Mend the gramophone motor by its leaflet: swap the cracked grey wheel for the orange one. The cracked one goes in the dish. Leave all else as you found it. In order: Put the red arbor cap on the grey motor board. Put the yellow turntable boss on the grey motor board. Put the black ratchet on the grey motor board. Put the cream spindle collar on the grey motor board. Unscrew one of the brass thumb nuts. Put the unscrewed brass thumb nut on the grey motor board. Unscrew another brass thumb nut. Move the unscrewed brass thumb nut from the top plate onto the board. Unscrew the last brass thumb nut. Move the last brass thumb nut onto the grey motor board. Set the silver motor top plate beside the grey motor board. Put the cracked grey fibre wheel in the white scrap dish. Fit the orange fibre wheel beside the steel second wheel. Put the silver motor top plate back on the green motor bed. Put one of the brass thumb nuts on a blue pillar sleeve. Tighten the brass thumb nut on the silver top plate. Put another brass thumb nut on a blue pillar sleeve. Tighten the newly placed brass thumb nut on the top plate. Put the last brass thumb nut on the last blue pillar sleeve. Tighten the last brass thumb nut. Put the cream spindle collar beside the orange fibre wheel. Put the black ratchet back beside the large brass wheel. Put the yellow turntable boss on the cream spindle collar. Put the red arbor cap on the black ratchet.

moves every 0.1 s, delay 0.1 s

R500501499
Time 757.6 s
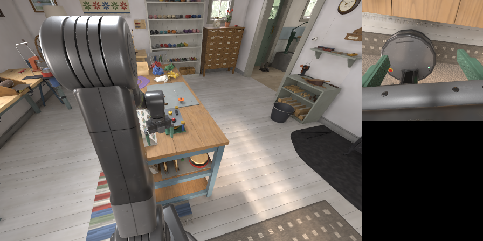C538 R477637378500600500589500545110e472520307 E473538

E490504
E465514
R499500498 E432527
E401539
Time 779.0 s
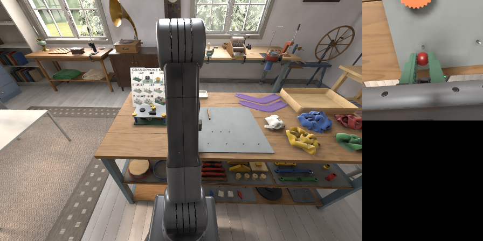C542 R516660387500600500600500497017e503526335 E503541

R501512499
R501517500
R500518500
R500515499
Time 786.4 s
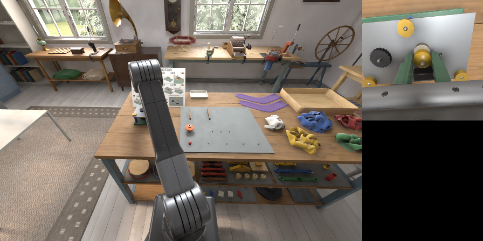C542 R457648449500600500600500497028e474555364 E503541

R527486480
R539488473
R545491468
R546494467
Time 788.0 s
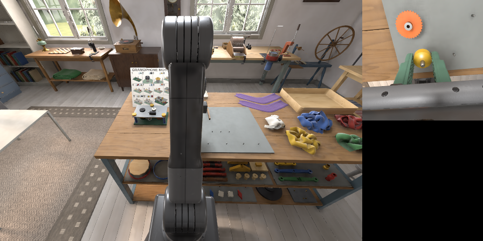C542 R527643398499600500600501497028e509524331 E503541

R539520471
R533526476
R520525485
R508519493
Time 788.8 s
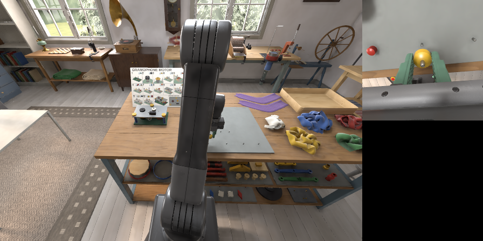C542 R544656386500600500600500497028e516526335 E503541

hold
hold
R499499500
hold
R499499499
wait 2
R499505499
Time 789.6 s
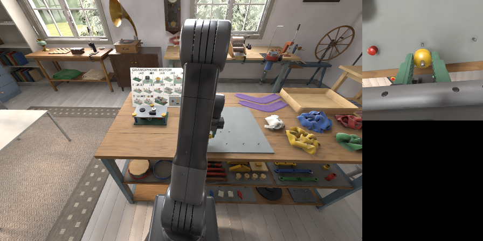C542 R544656387500600500600500497028e516526335 E503541

R499511499
R499519499
R500524499
R500523499
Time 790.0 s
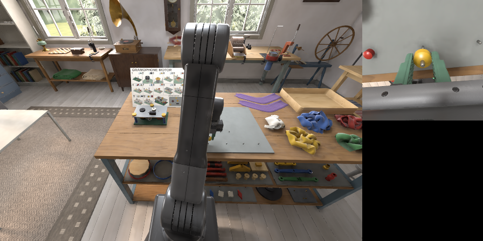C542 R543664386500600499600500497028e517529340 E503541

R500517499
R500511499
R500507499
R499506499
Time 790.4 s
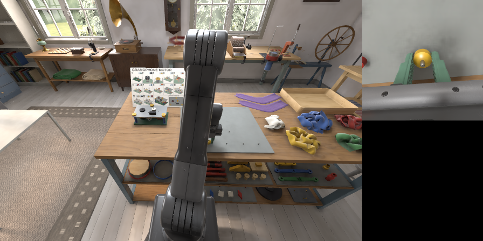C542 R544669386500600500600500497028e518532345 E503541

R499507499
hold
R500501499
hold
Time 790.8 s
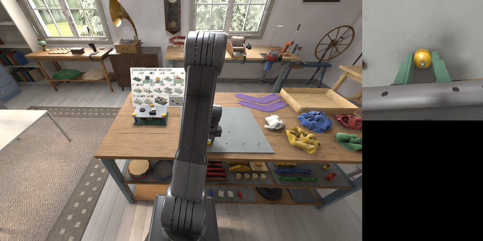C542 R543671386500600500600500497028e518533346 E503541

hold
R500500499500500500515
hold
hold
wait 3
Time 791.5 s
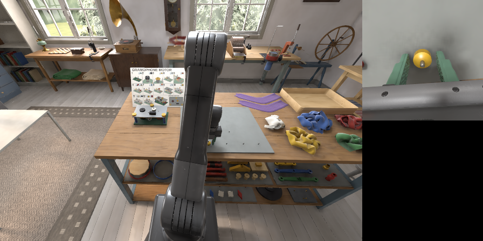C542 R544672386500600500600500497043e518533346 E503541

R499496499
R499489499
R499480499
R498471500
R489467505
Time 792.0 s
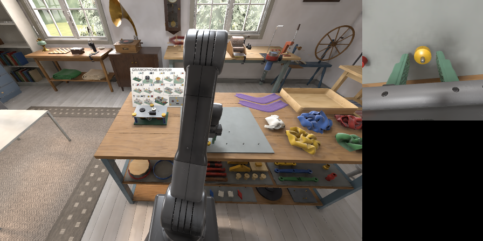C542 R543666386500600500600500497043e517529340 E503541

R476468513
R465473520
R459480523
R456485525
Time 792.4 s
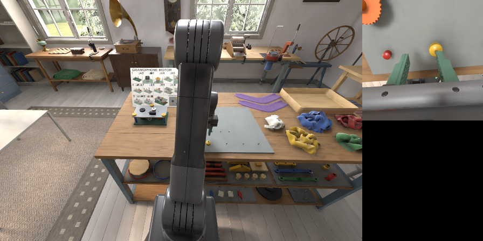C542 R532653393500600500600500497043e509526335 E503541

R455488525
R454491525501500500511
R454493525
R455494525500500501500
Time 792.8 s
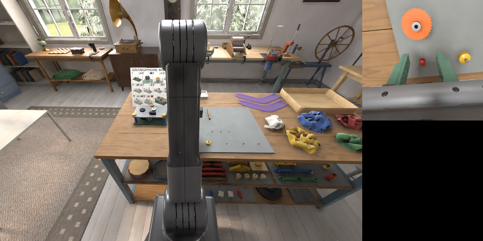C542 R513649404501600500600499497043e500527338 E503541

R455495525
R455495525
R454496525
R454497526
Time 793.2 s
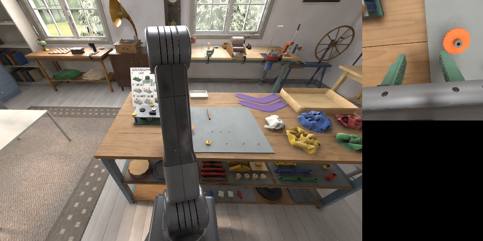C542 R494647415500600500600500497054e492531343 E503541

R454497525
R455498525
R455498525
R455499526
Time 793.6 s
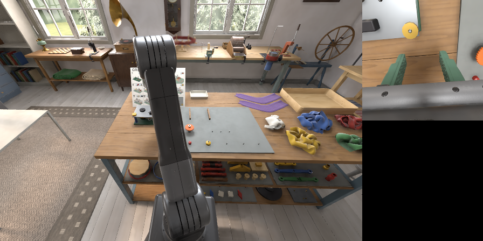C542 R474646426500600500600500497054e482538350 E503541

R455499526
R455499525
R455499525
R456499525
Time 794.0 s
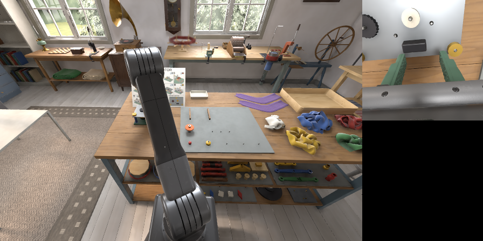C542 R454646438500600500600500497054e472549357 E503541

R458499523
R466499518
R478499513
R488499507
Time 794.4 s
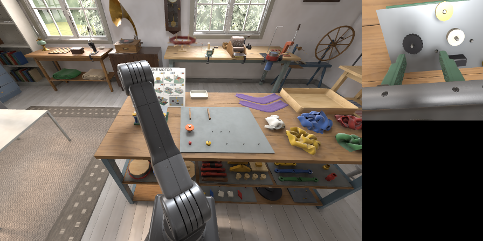C542 R438646447500600499600500497054e464559363 E503541

hold
hold
hold
hold
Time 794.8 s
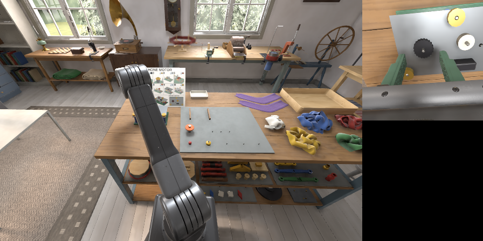C542 R436646448500600500600500497054e463560364 E503541

hold
R502499499
hold
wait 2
R501504499
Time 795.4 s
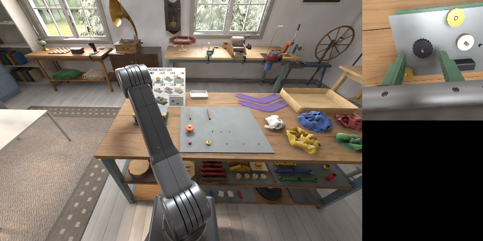C542 R436646448500600500600500497054e464560364 E503541

R501510499
R501517499
R501520499
R501518499
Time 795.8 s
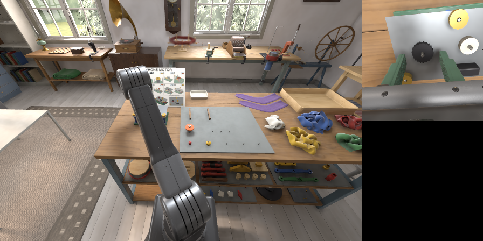C542 R436653448500600500600500497054e463563365 E503541

R501511499
R501505499
hold
hold
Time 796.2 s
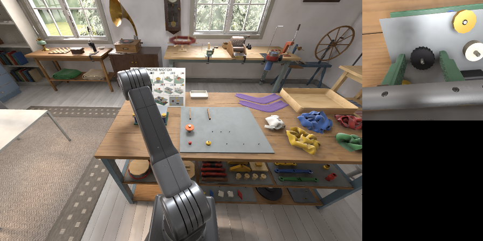C542 R436656448500600500600500497054e463564366 E503541

R501499499500500500460
R501499499500500500460
R501499499500500500460
R501498499500500500460
R501498499500500500490
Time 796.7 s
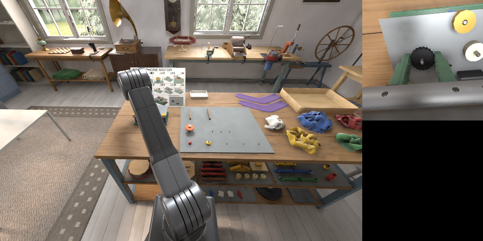C542 R436656448500600500600500497037e463564366 E503541

R501498499501500500490
R501499499501500500490
hold
hold
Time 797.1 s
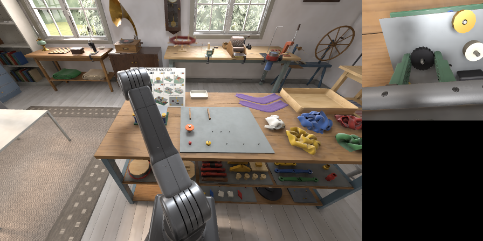C542 R436656448500600500600500497037e463564365 E503541

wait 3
R501492499
R501485499
R502478499
R506476497
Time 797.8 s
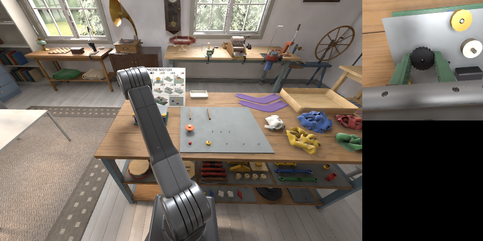C542 R436651448500600500600500497037e463562364 E503541

R520478491
R534483483
R544488479
R548492477
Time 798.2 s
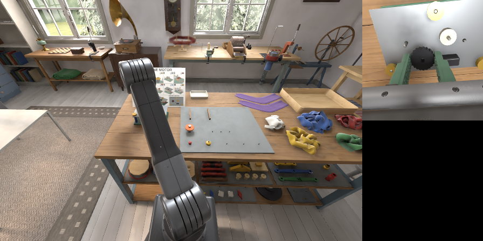C542 R449644443500600501600500497037e471551359 E503541

R550495477499500500500
R550495477
R550496477
R550497476
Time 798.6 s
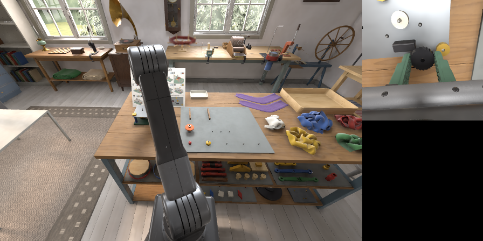C542 R470643433500600500600500497037e482540352 E503541

R550498476
R549498476
R549498477
R549499477
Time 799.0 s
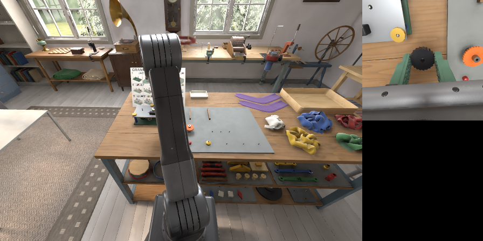C542 R491642423499600500600501497037e492533345 E503541

R550499477
R550499476
R549499476
R549499477
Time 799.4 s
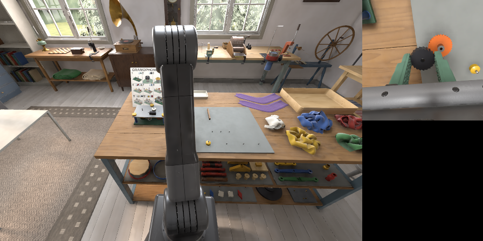C542 R512642413499600500600501497037e501528340 E503541

R549499477
R549500477
R549500477
R549501477
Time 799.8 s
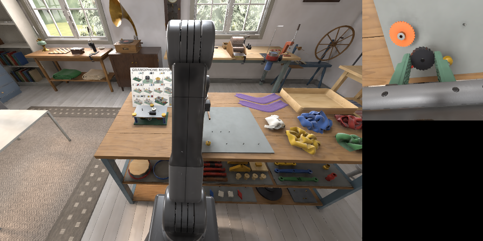C542 R533643404499600500600501497037e510526335 E503541

R549502476
R549503477
R548504477
R548506477
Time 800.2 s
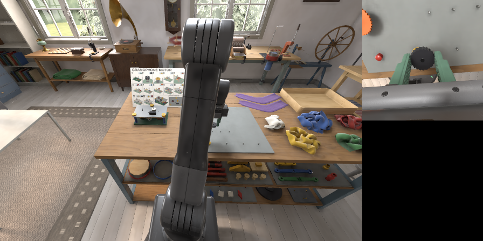C542 R554644394499600500600501497037e519526333 E503541

R545510478
R540514481
R526515487
R513513493
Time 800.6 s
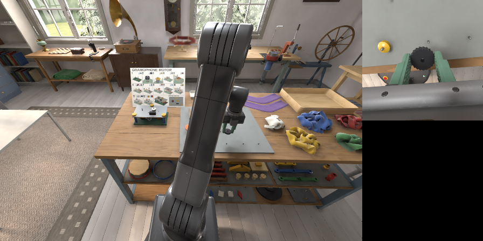C542 R570650387499600500600501497037e528528334 E503541

R504507497
hold
hold
hold
hold
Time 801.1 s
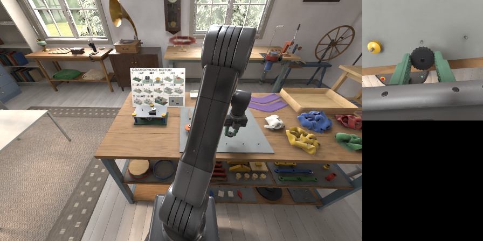C542 R571652386500600500600500497037e529529335 E503541

hold
R497499500
hold
R498499499
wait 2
R499505499
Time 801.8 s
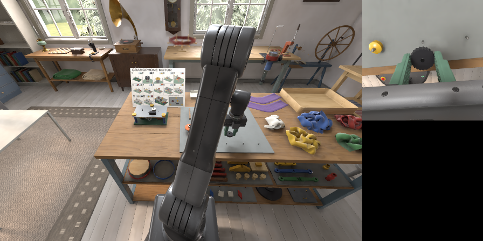C542 R571652386500600500600500497037e529529335 E503541

R499513499
R500525499
R500532499
R499531499
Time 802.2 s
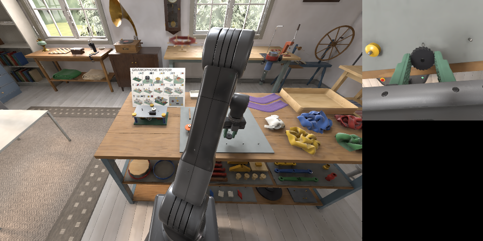C542 R571660386500600499600500497037e531533341 E503541

R499523499
R499514498
R500509498
R499508499
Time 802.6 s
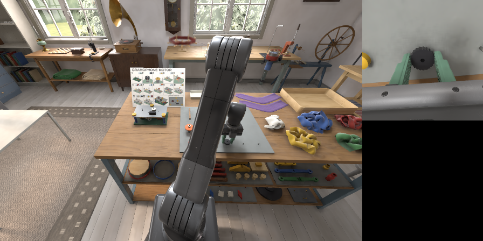C542 R571669386500600500600500497037e534536345 E503541

R499508499
R499504499
hold
R499499499
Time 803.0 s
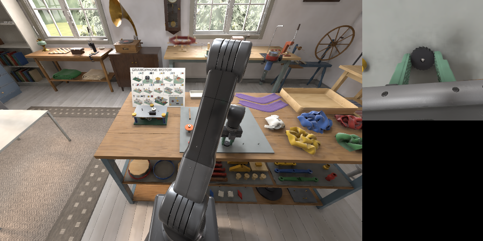C542 R571672386500600500600500497037e534538347 E503541

hold
R499500499500500500515
hold
hold
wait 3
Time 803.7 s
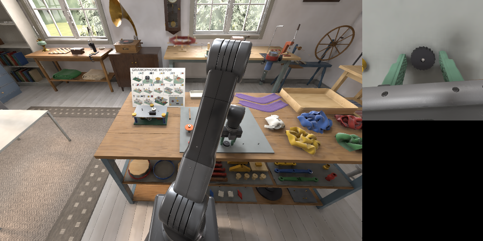C542 R571672386500600500600500497052e534538347 E503541

R500498500
R500492500
R498484500
R491472503
R482464508
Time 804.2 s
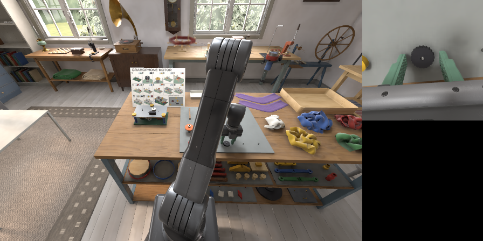C542 R570668386500600500600500497052e532534343 E503541

R471465515
R462472520
R456479523
R454483524
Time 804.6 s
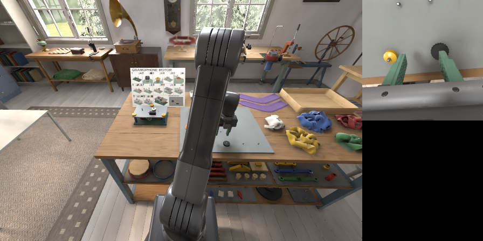C542 R557654394500600500600500497052e521529339 E503541

R454486524
R454489524500500500494
R453491524
R453492525
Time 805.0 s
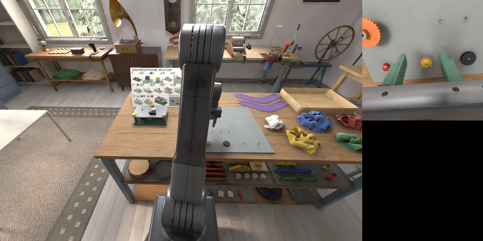C542 R538649404501600499600499497052e511529340 E503541

R453493525501500501500
R453495525
R453496524
R453496525
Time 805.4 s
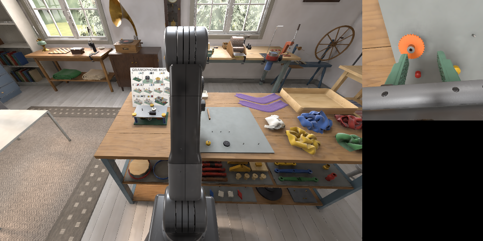C542 R518647415500600500600500497046e502531344 E503541

R453496525
R453497525
R453498525
R453499525
